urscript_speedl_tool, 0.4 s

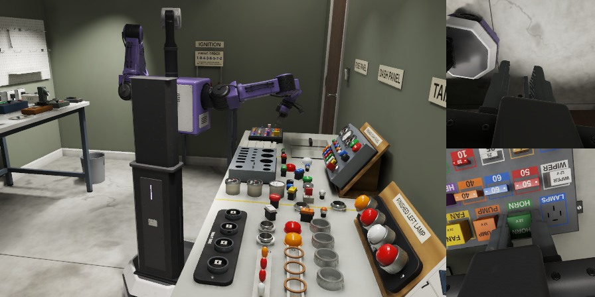R 311 454 1961, -34 94 6, 17 0 99, 27. L -487 389 2150, 0 100 0, 36 0 93, 28. Base. Camera 520, 0 29 96, 100 -1 0

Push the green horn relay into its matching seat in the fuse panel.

speedl(in_tool([-0.009, 0.000, 0.029, 0.00, 0.00, 0.00]), a=5) # right
rq_move(255) # right
speedl(in_tool([0.000, 0.000, 0.000, 0.00, 0.00, 0.00]), a=5) # left
rq_move(178) # left
set_base([0.000, 0.000, 0.000])
